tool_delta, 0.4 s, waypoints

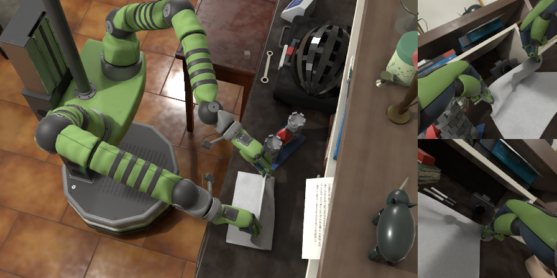R 132 1291 408, 38 91 -14, 86 -41 -30, 0, tips 19 46 145, 13 54 145, 7 35 67. L 184 1291 592, 48 80 -37, -62 61 49, 0, tips 16 -38 145, 14 -52 145, 7 -35 69. Camera 2548, 1 88 48, 100 -1 0

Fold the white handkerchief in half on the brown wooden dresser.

R498455504501501500500t499528493i507466482m500501499 L514543495499500500500t501466492i506533481m500500498
